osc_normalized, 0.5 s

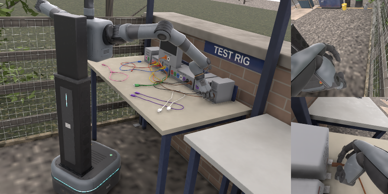R 336 -755 877, 39 -16 -91, -71 -68 -18, 0, tips 17 33 108, 25 54 109, 6 45 64, -14 43 56. L 281 438 992, 5 47 -88, 97 18 15, 18, tips 17 -22 108, 26 -71 109, 6 -44 74, -13 -41 66. Base. Camera -1251 -1208 1568, 79 46 -41, 53 -85 7

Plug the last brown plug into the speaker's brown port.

[0.003, -0.007, -0.027, 0.000, 0.000, 0.000, 0.99, 0.001, 0.027, -0.014, -0.006, -0.025, -0.018, 0.000, 0.000, 0.000, 0.000, 0.000, 0.000, 0.000, 0.000, 0.000, 0.000, 0.000, 0.000, 0.62, 0.000, 0.000, 0.000, 0.000, 0.000, 0.000, 0.000, 0.000, 0.000, 0.000, 0.000, 0.000, 0.000, 0.000, 0.000]
